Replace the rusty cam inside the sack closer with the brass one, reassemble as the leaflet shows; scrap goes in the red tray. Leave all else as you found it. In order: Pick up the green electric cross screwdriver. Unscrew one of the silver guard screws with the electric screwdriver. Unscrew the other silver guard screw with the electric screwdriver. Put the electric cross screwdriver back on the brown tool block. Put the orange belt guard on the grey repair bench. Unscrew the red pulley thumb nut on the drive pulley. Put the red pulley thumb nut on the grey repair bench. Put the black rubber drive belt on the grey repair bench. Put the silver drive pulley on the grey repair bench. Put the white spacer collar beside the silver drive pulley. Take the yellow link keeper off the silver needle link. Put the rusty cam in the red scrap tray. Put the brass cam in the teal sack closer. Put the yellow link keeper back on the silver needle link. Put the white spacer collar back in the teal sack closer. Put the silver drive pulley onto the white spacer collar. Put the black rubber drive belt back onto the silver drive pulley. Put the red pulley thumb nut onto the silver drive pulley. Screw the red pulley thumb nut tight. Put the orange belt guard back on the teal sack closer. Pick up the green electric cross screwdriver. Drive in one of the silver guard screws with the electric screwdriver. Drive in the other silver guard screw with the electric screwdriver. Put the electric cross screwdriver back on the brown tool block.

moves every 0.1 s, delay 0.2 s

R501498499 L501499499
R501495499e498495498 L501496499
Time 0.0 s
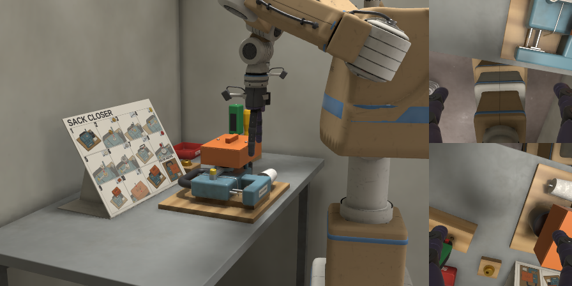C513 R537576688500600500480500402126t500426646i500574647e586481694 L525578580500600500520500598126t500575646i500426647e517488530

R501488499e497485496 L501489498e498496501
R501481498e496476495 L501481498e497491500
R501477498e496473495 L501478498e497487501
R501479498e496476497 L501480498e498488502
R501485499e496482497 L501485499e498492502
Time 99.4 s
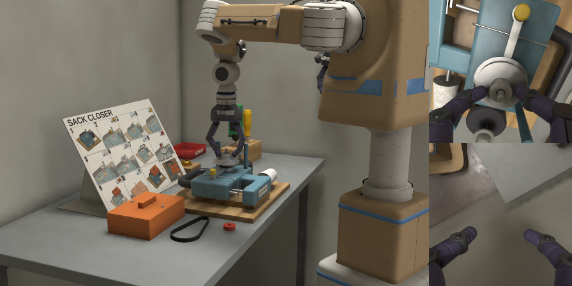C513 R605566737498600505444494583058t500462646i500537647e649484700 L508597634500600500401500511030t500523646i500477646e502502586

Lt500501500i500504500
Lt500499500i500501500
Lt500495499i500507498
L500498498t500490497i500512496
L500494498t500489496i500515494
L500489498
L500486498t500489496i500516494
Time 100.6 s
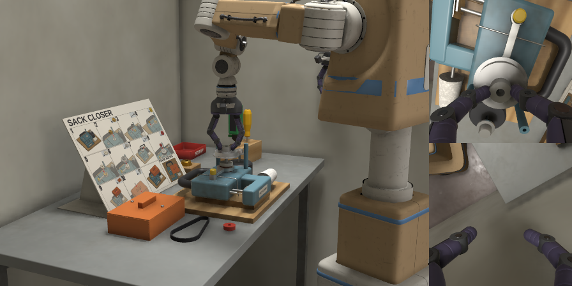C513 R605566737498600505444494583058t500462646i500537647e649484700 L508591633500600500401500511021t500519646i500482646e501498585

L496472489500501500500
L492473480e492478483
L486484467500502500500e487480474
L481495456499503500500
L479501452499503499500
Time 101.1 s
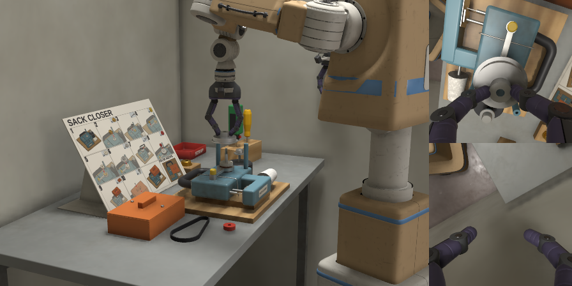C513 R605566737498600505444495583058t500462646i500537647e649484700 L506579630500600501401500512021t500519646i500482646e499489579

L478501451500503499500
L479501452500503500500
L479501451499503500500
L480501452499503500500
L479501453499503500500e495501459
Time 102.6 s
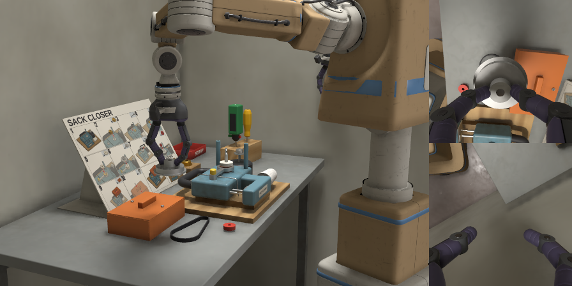C513 R605566736498600505444494583058t500462646i500537647e648484700 L471582554500600500404500529021t500519646i500482646e491497507

L486526468499504501500
L490535478499504501500
Re496501500 L495540489499503501500e496510506
L499542496499503502500e493511512
L501545499500503502500e493512515
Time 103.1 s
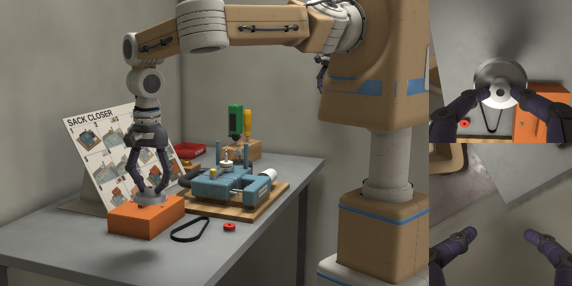C513 R605566736498600505444494583058t500462646i500537647e648484700 L463592535501600500406501535021t500519646i500482646e495504498

L501544501501503501500
L502537502
L501529502501501501500
L502520501
L502513501500501501500
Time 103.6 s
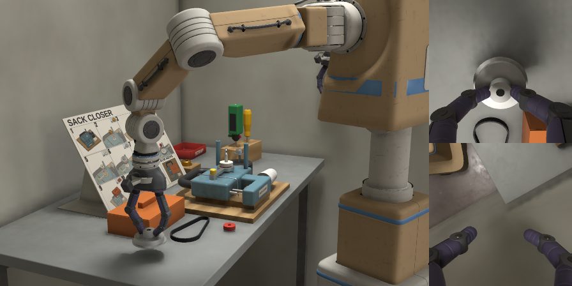C513 R605566736498600505444494583058t500462646i500537647e648484700 L462616533501600499408501540021t500519646i500482646e491510506

L502505502
hold
hold
hold
hold
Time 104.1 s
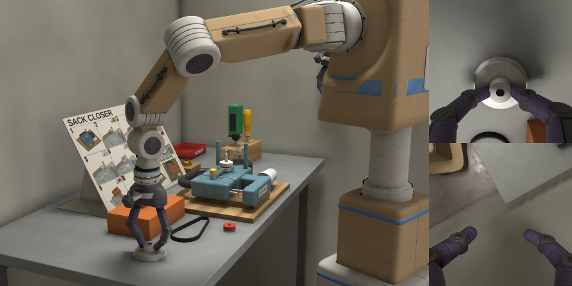C513 R605566736498600505444494583058t500462646i500537647e648484700 L462625533500600499409500541021t500519646i500482646e490513509

hold
hold
L502498502
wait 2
Li500515495
Lt500495499i500507498
Lt500501500i500499500
Lt500502500i500498500
Lt500504500i500496500
Lt500512500i500489500
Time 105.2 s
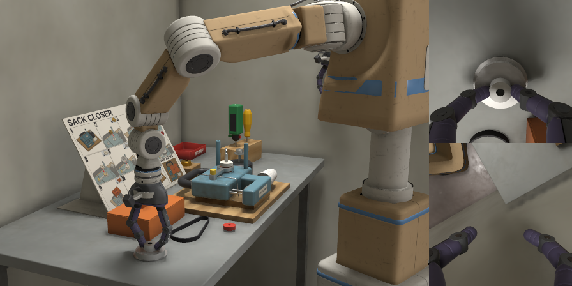C513 R605566736498600505444494583058t500462646i500537647e648484700 L462625534500600500409500541023t500520646i500481646e490513510

L501497500t500515500i500486500
L502488500500499500500t500511500
L502476500
L501462499500498500500
L501452501500497500500
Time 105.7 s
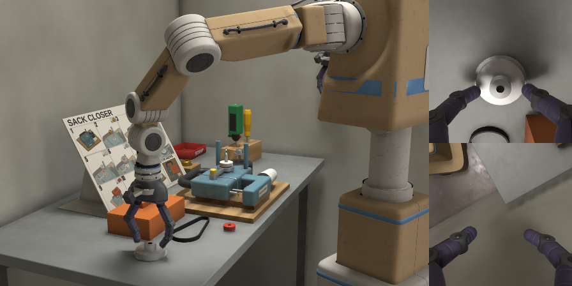C513 R605566736498600505444494583058t500462646i500537647e648484700 L462622534500600500409500541052t500535646i500466647e490512509

L503446504500496500500
L507446510500496499500
L511451521500496499500
L516459532499495499500
L520471541499495499500
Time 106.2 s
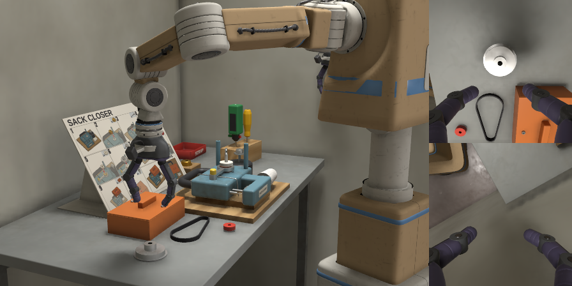C513 R605566736498600505444494583058t500462646i500537647e648484700 L464597537499600501406499535054t500536646i500465646e495506499

L523482547499496499500
L525491550500497499500e484487539
L525495549500497499500e485483544
L524495549500497499500e487481547
L524495549500497500500e490485549
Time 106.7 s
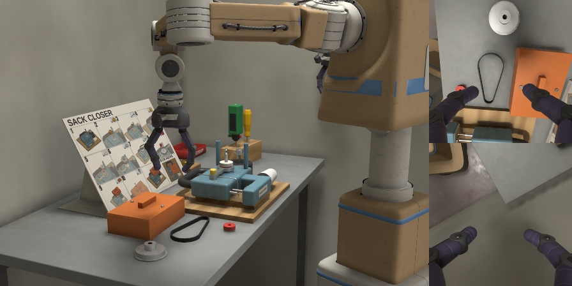C513 R605566736498600505444494583058t500462646i500537647e648484700 L473586558500600500404500528054t500536646i500465646e489501510

L525495550501496500500e494490552
L525496549501496499500
L524496550501497499500
L524496550501497500500e505493553
L524496550501497500500e510490554
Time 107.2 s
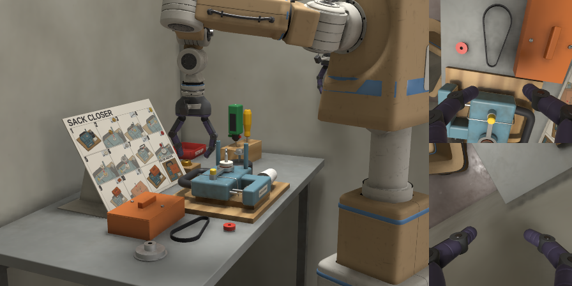C513 R605566736498600505444494583058t500462646i500537647e649484700 L486584585500600499402500522054t500536646i500465646e485494536

L524496549500497500500e514493553
L524496548500496500500e517499551
L524496548501496500500e521502550
L523497548501497500500
L522501544501497500500
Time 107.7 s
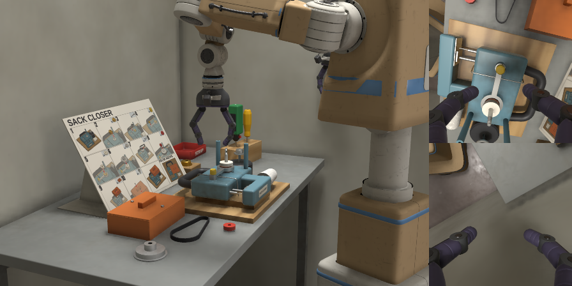C513 R605566737498600505444494583058t500462646i500537647e649484700 L498583612500600499401500516054t500536646i500465646e490491565

L517511534
L510523520501499500500
L504531508
L501534500
L499531497
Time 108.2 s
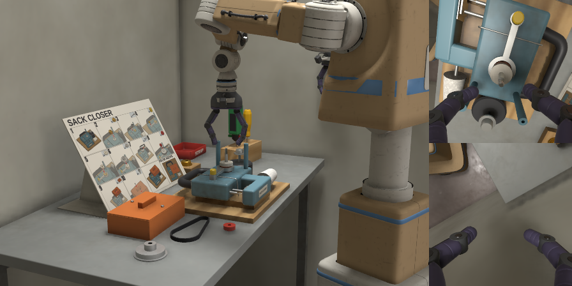C513 R605566737498600505444494583058t500462646i500537647e649484700 L508590634500600499401501511054t500536646i500465646e502496585

L500524498
L500514498
L500506498
L500501498
hold
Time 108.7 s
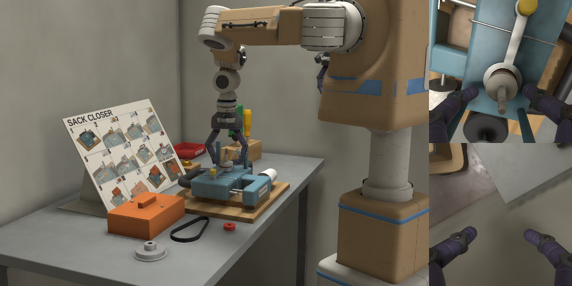C513 R605566737498600505444494583058t500462646i500537647e649484700 L508603634500600500401500511054t500536646i500465646e503506587

hold
hold
hold
L499499496
hold
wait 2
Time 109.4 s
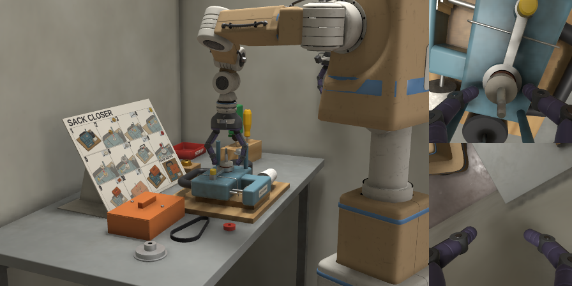C513 R605566737498600505444494583058t500462646i500537647e649484700 L508604634500600500401500511054t500536646i500465646e503506587

L500498498t500495500i500505500
hold
Lt500495500i500505500
Lt500495500i500505500
Lt500495500i500505500
Lt500495500i500505500
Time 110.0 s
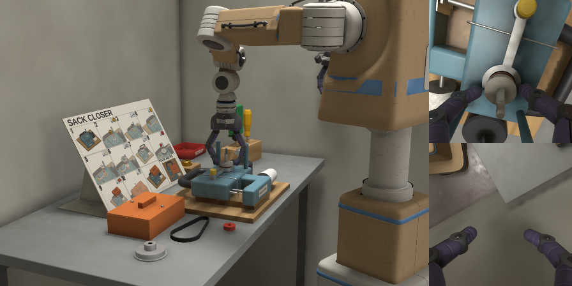C513 R605566737498600505444494583058t500462646i500537647e649484700 L508603634500600500401500511045t500530646i500470647e503506586

Lt500495500i500505500
Lt500495500i500505500
Lt500498499i500503499
Lt500494498i500510497
Lt500490496i500516495
Lt500489497i500516495
L500494498t500488497i500516495
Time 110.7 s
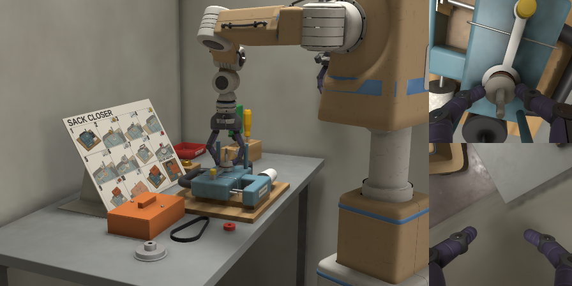C513 R605566737498600505444494583058t500462646i500537647e649484700 L508603634500600500401500511034t500525646i500475647e503506586

L500490498t500489497
L501488498
L501487498
L500486498
L500487498
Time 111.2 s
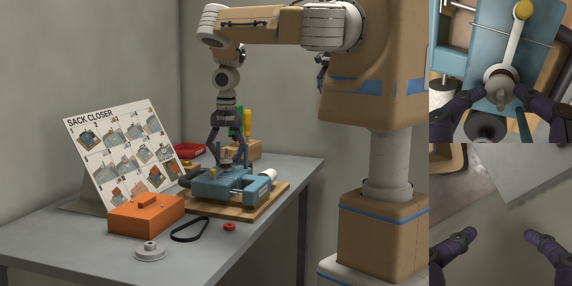C513 R605566737498600505444494583058t500462646i500537647e649484700 L508600633500600500401500511032t500524646i500476646e502504586

L501487498
L501486498
L500482498
L499476497
L496472489
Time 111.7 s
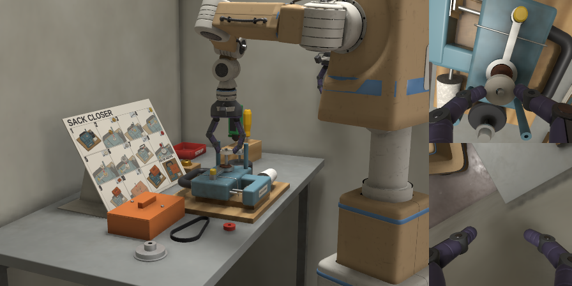C513 R605566737498600505444494583058t500462646i500537647e649484700 L508594633500600500401500511032t500524646i500476646e501500585

L491473478500501500500e490479482
L485484465500502500500e485481473
L480495454499503500500
L478501451499504499500
L477502449500504499500
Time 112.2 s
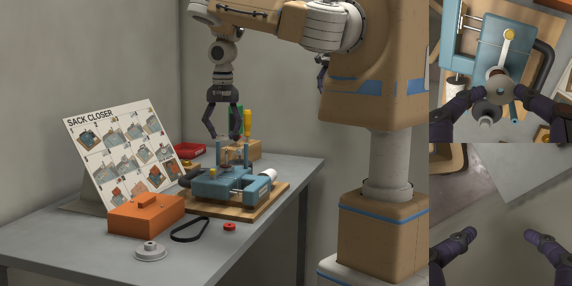C513 R605566737498600505444495583058t500462646i500537647e649484700 L504582625499600500401499513032t500524646i500476646e496490575

L478502450500503500500
L478502450499503500500
L478501451499504500500e492500456
L479501451499504500500
L479502451499503500500
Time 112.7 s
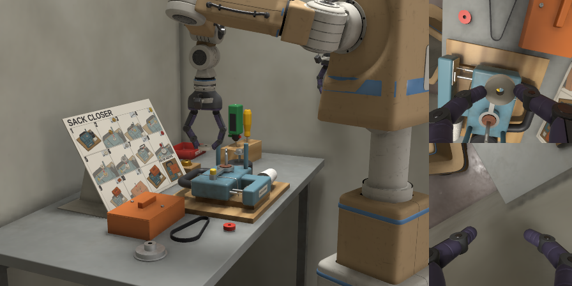C513 R605566736498600505444494583058t500462646i500537647e649484700 L492583599500600500402500519032t500524646i500476646e486490550

L478502451500503500500
L478501451500503500500
L479501451499503501500
L479501452499503501500
L480502452499503500500
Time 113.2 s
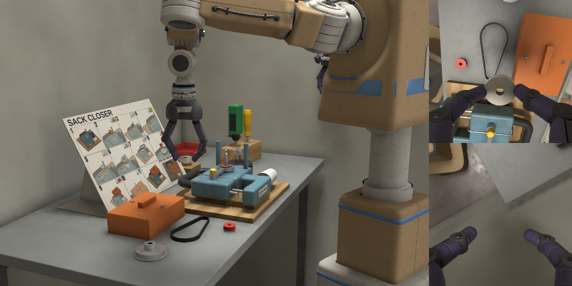C513 R605566736498600505444494583058t500462646i500537647e649484700 L481585575501600501403500525032t500524646i500476646e486493524

L479502451500504500500
L479504453500504501500
L481512457499504501500
L483522461499504501500
L488533472499504501500
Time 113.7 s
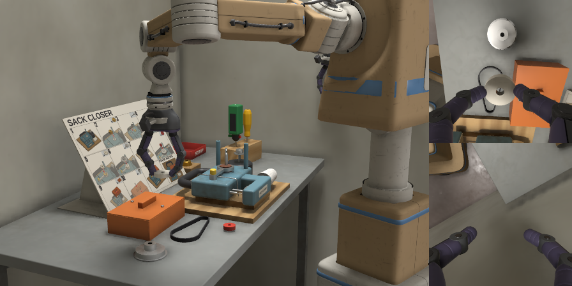C513 R605566736498600505444494583058t500462646i500537647e648484700 L468587547501600501405500532032t500524646i500476646e493500503

L493541484499504501500
Re496501500 L498545493499503501500e493512512
L501545499500503501500
L502539501501503501500
L501530502
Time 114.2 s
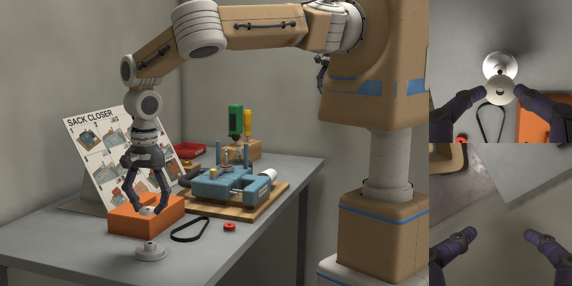C513 R605566736498600505444494583058t500462646i500537647e648484700 L461606533501600499408501538032t500524646i500476646e493506502

L502521501501501501500
L502513501
L503506501
L502501501
hold
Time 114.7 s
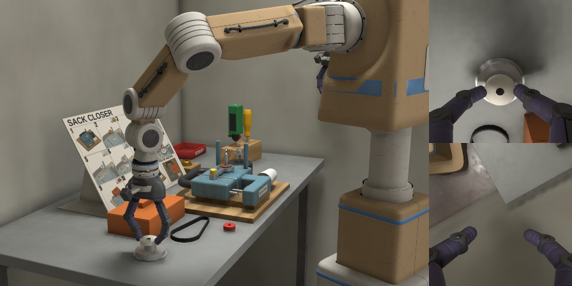C513 R605566736498600505444494583058t500462646i500537647e648484700 L461621533501600500409501541032t500524646i500476646e490512508

hold
Lt500494498i500508498
Lt500501500i500501500
Lt500502500i500498500
Lt500504500i500496500
Lt500506500i500494500
Lt500506500
Li500497500
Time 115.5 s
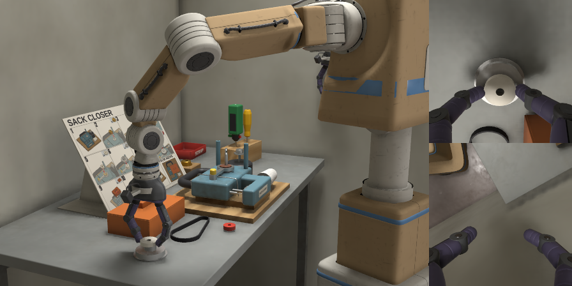C513 R605566736498600505444494583058t500462646i500537647e648484700 L462623533500600500409500541037t500526646i500473646e490512508

L502496500t500501500i500499500
L502488500
L501477500500501501500
L501463500500502500500
L503453501500502500500
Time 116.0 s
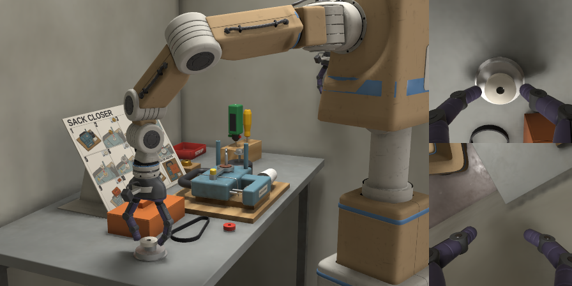C513 R605566736498600505444494583058t500462646i500537647e648484700 L462622533500600500409500541047t500532646i500469646e491511507

L505448506500502500500
L508448512499503499500
L513453522499503499500
L517459532499503499500
L521469539499503499500
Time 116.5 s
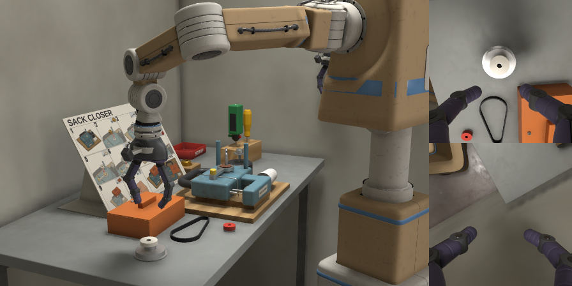C513 R605566736498600505444494583058t500462646i500537647e648484700 L463597536499600501411499545047t500532646i500469646e495506498

L524479544
L526484547500502499500e485482535
L527487548500503499500e486474541
L525488547e488476544
L525489547500502499500e491479546
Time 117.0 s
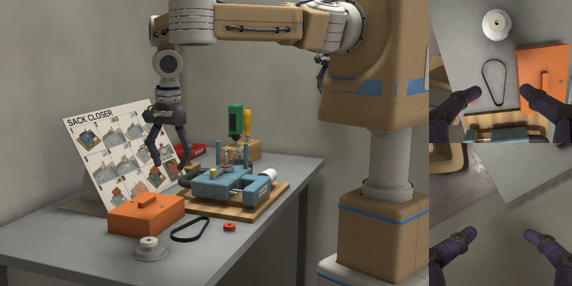C513 R605566736498600505444494583058t500462646i500537647e648484700 L472584555499600500413500548047t500532646i500469646e490500509

L526489548501503499500e494482548
L526489547e498484549
L526489547501502500500
L526489547500503500500
L525489546500503499500e510485551
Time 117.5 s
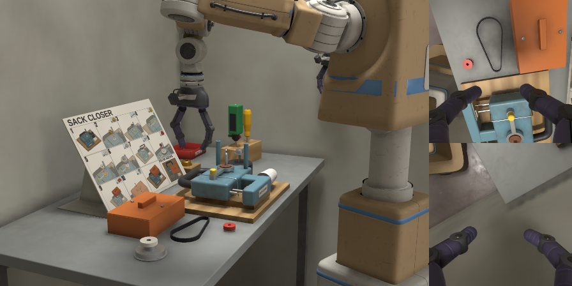C513 R605566736498600505444494583058t500462646i500537647e648484700 L487577583500600500415500553047t500532646i500469646e486488533

L524489546501502499500e514484549
L524488546501502500500
L524489545501502500500
L524490544501502500500
L522490541501502500500
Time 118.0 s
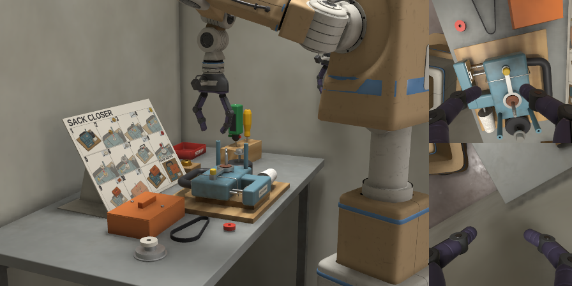C513 R605566737498600505444494583058t500462646i500537647e649484700 L500572609500600499417500556047t500532646i500469646e491481560

L517492531501502500500
L511495520
L506497509
hold
hold
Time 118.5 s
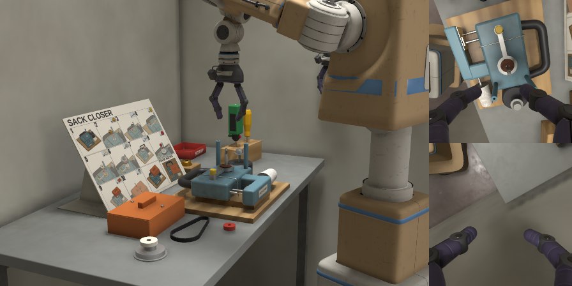C513 R605566737498600505444494583058t500462646i500537647e649484700 L510568628500600500419500559047t500532646i500469646e501480578

hold
B500500501
B502500511
B506499528
B509499544
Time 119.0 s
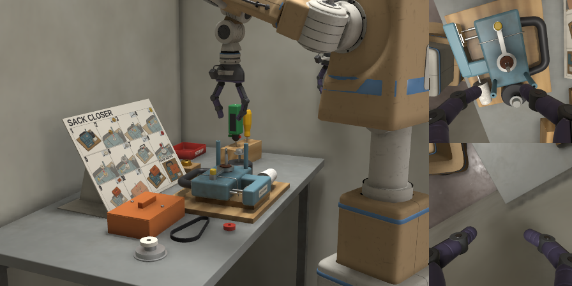C513 R605566737498600505444494583058t500462646i500537647e649484700 L510568629500600500419500559047t500532646i500469646e502480578

B511499552
B511499553
L501498498 B509499545
B506499529
hold
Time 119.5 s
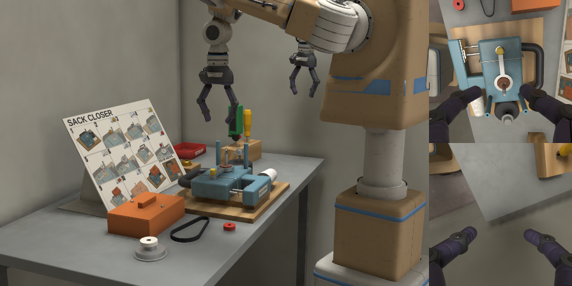C513 R578566737497600505432495573058t500462646i500537647e626484708 L501568617500600500411500546047t500532646i500469646e500480565

hold
hold
hold
hold
L500502498503499499500t500495500i500505500
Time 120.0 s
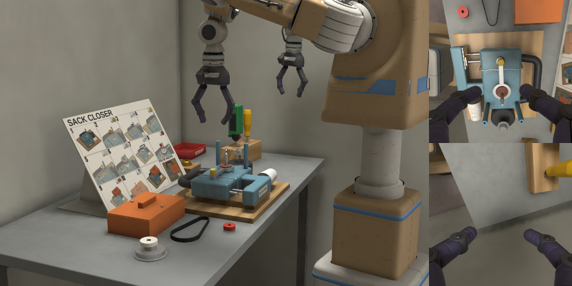C513 R569566736497600505428494569058t500462646i500537647e619484710 L499568612500600500409500541047t500532646i500469646e500480560

R501498498 L500505497507498498500
L500509495511496498500t500495500
L500512495515495497500t500495500i500505500
L501514496517494496500t500496500i500504500
L500515496517494496500t500499500i500501500
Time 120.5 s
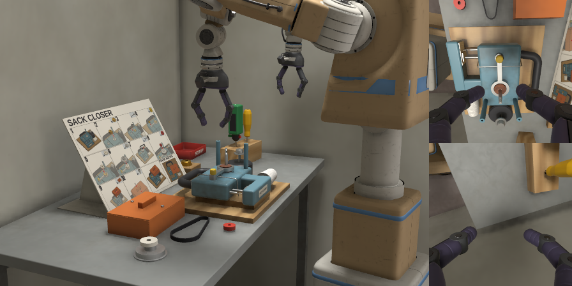C513 R569566737497600505428494569058t500462646i500537647e619484710 L498570612502600509407498538038t500527646i500473646e497483553

L500515496518494496500t500496499i500506499
L501515496518494496500t500500501i500500501
L501515496518494495500t500496499i500506499
L501515497518494495500t500501500i500500501
L500516497518493496500
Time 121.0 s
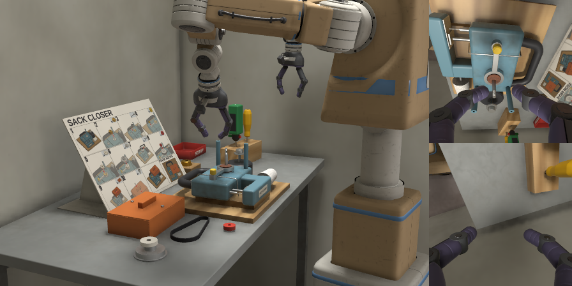C513 R569566736497600505428494569058t500462646i500537647e619484710 L498579611506591540404495526027t500522646i500478646e490496531

L500516496518494496500
L501516496518494496500i500499500
L501515497518494496500
L501516497518494496500
L501516497517494497500
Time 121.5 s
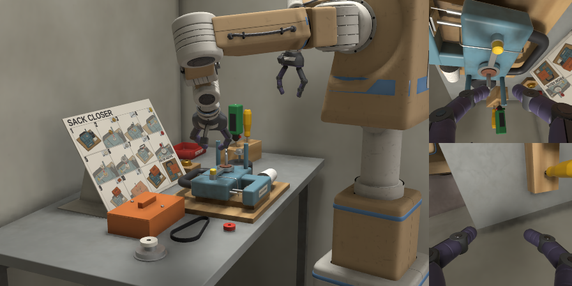C513 R569566736497600505428494569058t500462646i500537647e619484710 L498587611506574567401497513028t500523646i500478647e493512513

L500520497513495498500
L501524498509497499500e504520504
L502524500e502517510
L502523500e502516510
L501514499501500500500
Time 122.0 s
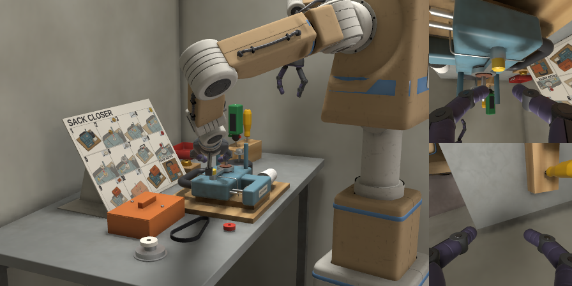C513 R569566736497600505428494569058t500462646i500537647e619484710 L498596610503555583400500504028t500523646i500478647e498525506

L501505499
hold
L501500500
L501499500
hold
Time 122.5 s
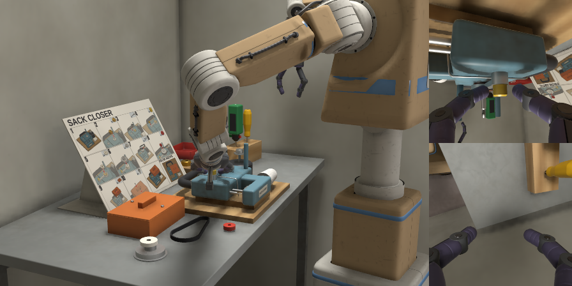C513 R569566736497600505428494569058t500462646i500537647e619484710 L498605610503553585400500503028t500523646i500478647e498529509

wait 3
L501499500
hold
hold
L501498500
hold
Lt500496501i500505500
hold
Lt500495500i500505500
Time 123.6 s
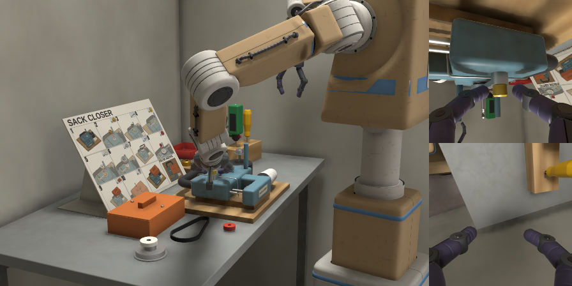C513 R569566736497600505428494569058t500462646i500537647e619484710 L498605611503553585400500503028t500523646i500478647e498529509

L502499499t500494500i500506500
Lt500494500i500506500
Lt500495500i500506500
Lt500491496i500512495
Lt500475486i500535478
